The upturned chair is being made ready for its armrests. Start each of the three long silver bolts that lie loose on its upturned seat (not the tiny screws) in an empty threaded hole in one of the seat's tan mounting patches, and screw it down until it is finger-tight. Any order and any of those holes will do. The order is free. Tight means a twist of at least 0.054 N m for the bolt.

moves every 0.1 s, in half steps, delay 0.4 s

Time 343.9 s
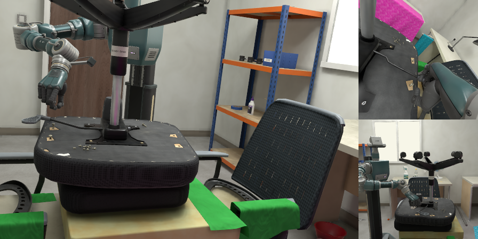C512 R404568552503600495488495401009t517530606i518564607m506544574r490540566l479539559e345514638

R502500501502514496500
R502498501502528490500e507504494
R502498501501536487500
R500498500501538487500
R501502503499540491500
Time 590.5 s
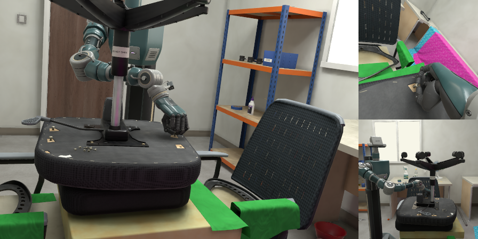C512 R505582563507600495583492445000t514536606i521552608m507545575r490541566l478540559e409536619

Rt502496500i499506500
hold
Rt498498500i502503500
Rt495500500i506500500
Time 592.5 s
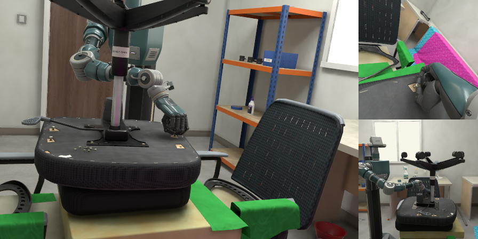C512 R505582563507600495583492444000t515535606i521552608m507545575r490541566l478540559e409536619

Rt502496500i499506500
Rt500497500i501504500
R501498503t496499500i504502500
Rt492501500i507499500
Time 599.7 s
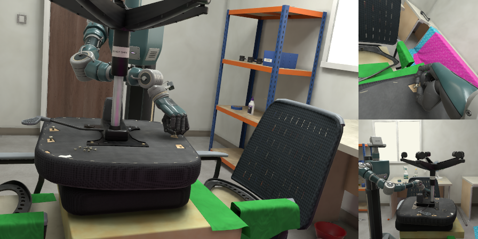C512 R506582563507600495583491445000t512537606i524551608m507545575r490541566l478540559e409536619

Rt505502499
Ri498497498
Rt505502499
Ri499497499
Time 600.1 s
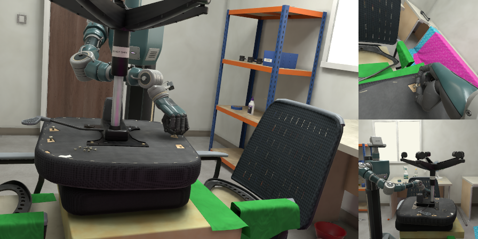C512 R505582563507600495583491445000t514536606i522552608m507545575r490541566l478540559e409536619

Rt502497500i499503500
Rt502496500i499506500
Rt501496500
Rt498498500i502503500
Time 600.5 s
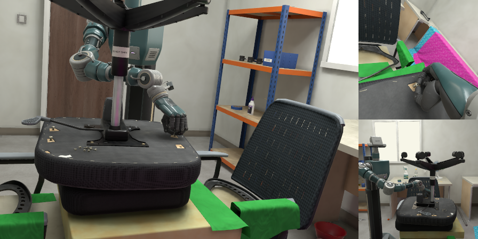C512 R505582563507600495583492444000t517535606i520552608m507545575r490541566l478540559e409536619

Rt494500500i505500500
Rt492501500i508498500
Rt493502500i505497500
Rt497503500i502496500
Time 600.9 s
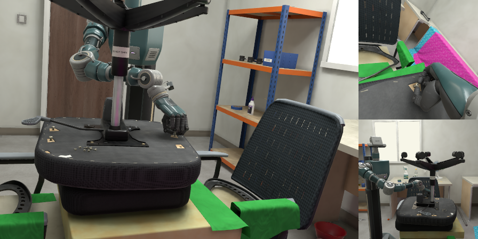C512 R505582563507600495583491445006t517531606i520558608m507545575r490541566l478540559e409536619

Rt501505500i498494499
Rt504506499i497493498
Rt505504499i497495498
hold
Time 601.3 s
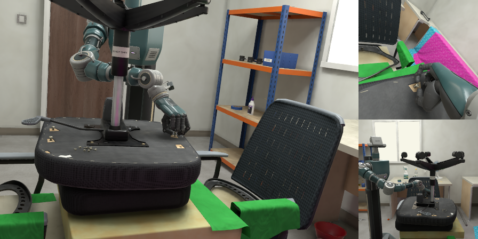C512 R505582563507600495583491445001t509533606i526554608m507545575r490541566l478540559e409536619

Ri497497498
Rt504502499i497497498
Ri497497498
Rt504501499i497497498
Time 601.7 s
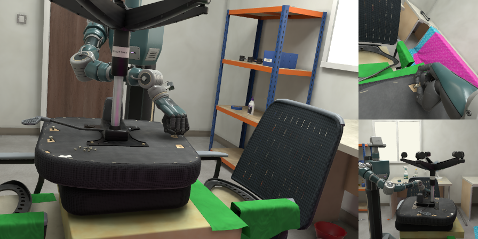C512 R505582563507600495583491445000t513536606i524551608m507545575r490541566l478540559e409536619

Rt505501499
hold
Rt504502499i499498499
Rt502498500i499502500
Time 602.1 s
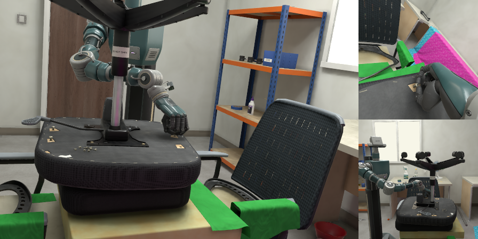C512 R505582563507600495583492444000t515536606i521552607m507545575r490541566l478540559e409536619

Rt502496500i499505500
Rt502496500i499506500
R503498503t500497500i501504500
Rt496499500i504501500
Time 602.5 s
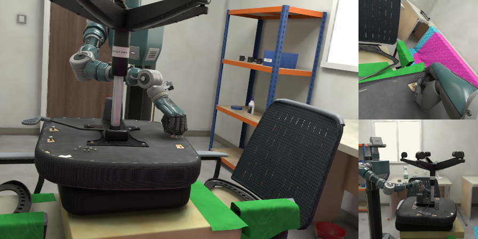C512 R505582563507600495583492444000t517535606i519552607m507545575r490541566l478540559e409536619

Rt492501500i507499500
Rt492502500i507497500
Rt495503500i503497500
Rt500504500i500495500
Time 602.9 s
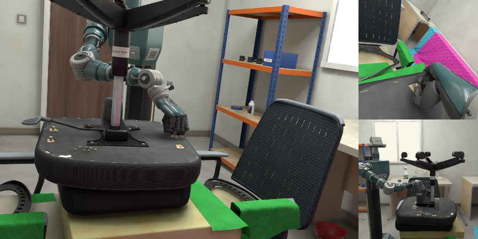C512 R506582563507600495583491445006t517530606i520557607m507545575r490541566l478540559e409536619

Rt504506499i497494499
Rt504506499i496494498
Rt504503499
hold
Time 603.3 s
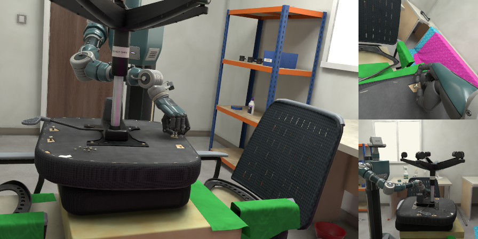C512 R506582563507600495583491445001t509534606i526554607m507545575r490541566l478540559e409536619

Rt503501499
Rt504501499i498497498
Rt504501499i497498498
Rt505502499
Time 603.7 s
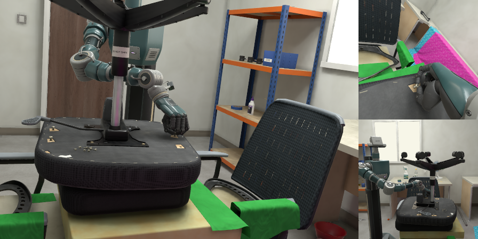C512 R506582563507600495583491445000t513536606i523551607m507545575r490541566l478540559e409536619

Rt505502499i498498499
hold
Rt504502499
Rt502497500i499504500
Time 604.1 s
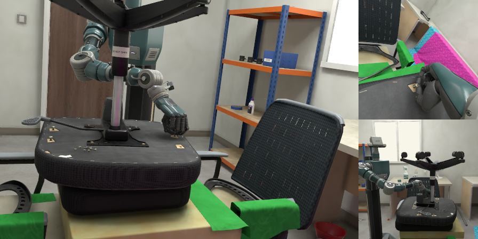C512 R505582563507600495583492445000t515536606i520552607m507545575r490541566l478540559e409536619

Rt502495500i499507500
Rt501496500
Rt498498500i503503500
Rt494500500i507499500
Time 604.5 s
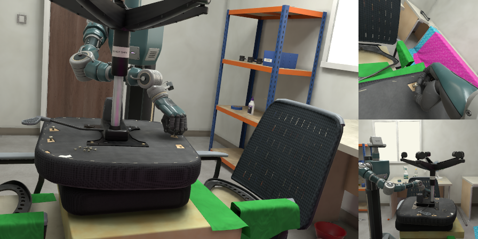C512 R505582562507600495583492445000t517534606i519553607m507545575r490541566l478540559e409536619

Rt492502500i508497500
Ri505497500
Rt498503500i501496500
Rt502505499i497494499
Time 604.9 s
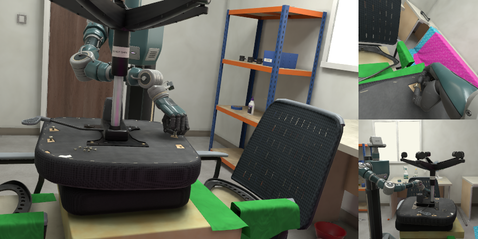C512 R506582563507600495583491445006t515531606i522558607m507545575r490541566l478540559e409536619

Rt504506499i496493498
hold
Rt503502500i497497499
hold
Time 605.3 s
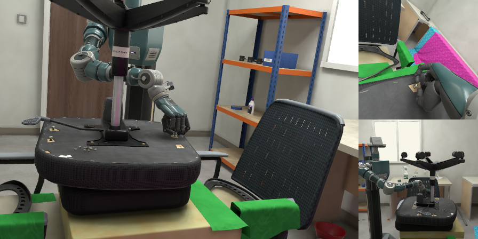C512 R506582563507600495583491445000t511534606i526553607m507545575r490541566l478540559e409536619

Rt504502499
Rt504502499i497498498
Rt505502499
Rt505502499
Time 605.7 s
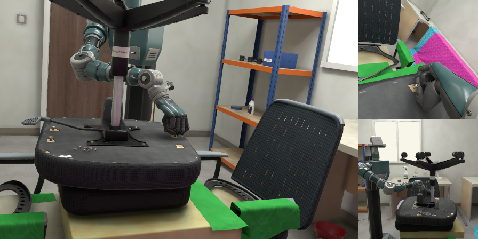C512 R506582563507600495583491445000t513536606i523551608m507545575r490541566l478540559e409536619

Ri499498499
Rt504502499
Rt502497500i499502500
Rt502496500i499506500
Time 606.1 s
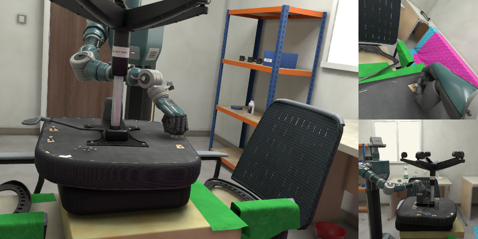C512 R505582563507600495583492445000t515536606i520552607m507545575r490541566l478540559e409536619

Rt502495500i499506500
Rt499497500i501504500
Rt495499500i505501500
Rt492501500i507498500
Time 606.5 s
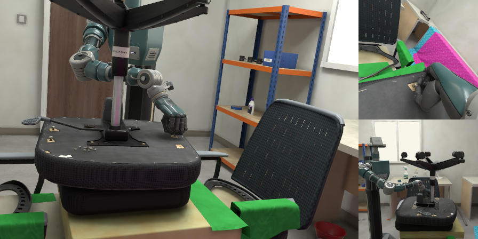C512 R505582563507600495583492445001t517533606i519554607m507545575r490541566l478540559e409536619

Rt493502500i507497500
Rt497503500i503496500
Rt501505500i499495500
Rt503506499i496494499
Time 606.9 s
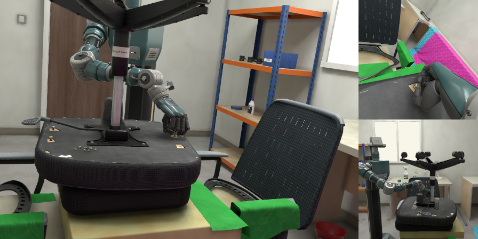C512 R506582563507600495583491445005t513531606i523557607m507545575r490541566l478540559e409536619

Rt504505499i496495498
hold
Rt503502499
Rt503501499
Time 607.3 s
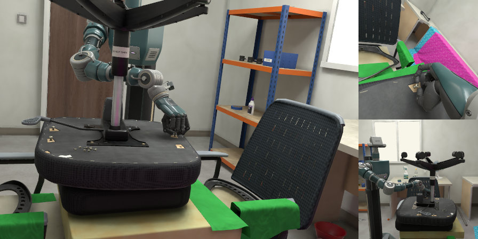C512 R506582563507600495583491445000t511536606i524551608m507545575r490541566l478540559e409536619

Rt504501499i498497498
Rt504501499i497498498
Rt505502499
Rt505502499i498498499
hold
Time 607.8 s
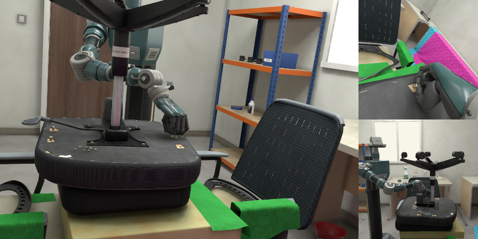C512 R505582563507600495583491445000t513536606i523551607m507545575r490541566l478540559e409536619

Rt503497501i499502501
Ri499505501
Rt502496500i499506500
Rt500497500i500505500
